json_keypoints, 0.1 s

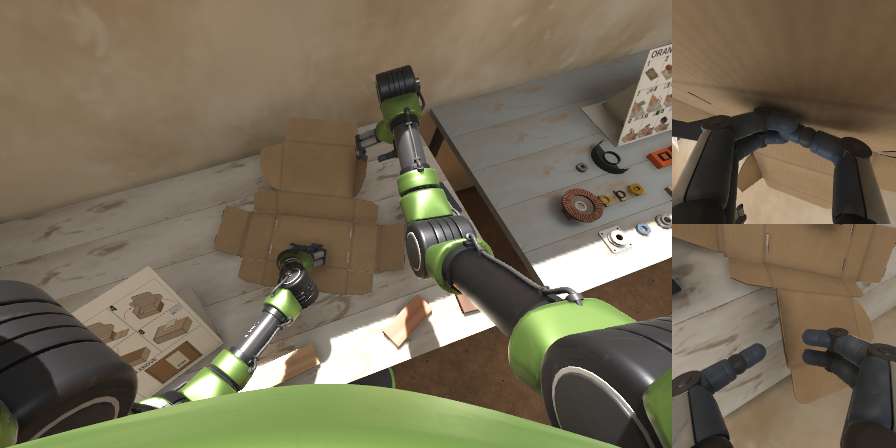R 645 -79 183, -5 42 -90, -11 90 43, 35, tips 0 -27 129, 12 26 131, -12 26 131. L 455 72 6, 62 -38 -69, 35 92 -18, 0, tips 0 3 126, 12 3 118, -12 0 129. Base. Camera 92 1 902, 44 1 -90, 2 -100 0
{"right": {"points": [651.6, -129.8, 291.8, 648.1, -103.9, 171.5, 642.1, -54.3, 195.1], "thumb": [0.0, -26.7, 129.3], "index": [11.5, 25.8, 130.7], "middle": [-11.5, 25.5, 130.6]}, "left": {"points": [380.4, 116.6, 88.1, 458.7, 80.7, 3.9, 451.7, 62.4, 7.6], "thumb": [0.0, 2.8, 126.1], "index": [11.5, 2.8, 118.2], "middle": [-11.5, -0.3, 128.7]}, "base": [0.0, 0.0, 0.000]}

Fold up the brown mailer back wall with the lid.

{"right": {"points": [658.5, -108.3, 255.3, 653.9, -84.3, 135.5, 647.3, -42.2, 153.2], "thumb": [0.0, -22.3, 129.3], "index": [11.5, 21.4, 130.6], "middle": [-11.5, 21.1, 130.6]}, "left": {"points": [379.3, 118.1, 76.4, 457.8, 82.2, -7.6, 450.8, 63.8, -3.9], "thumb": [0.0, -2.2, 123.1], "index": [11.5, 0.8, 128.2], "middle": [-11.5, 2.7, 126.7]}, "base": [0.1, 0.2, 0.000]}
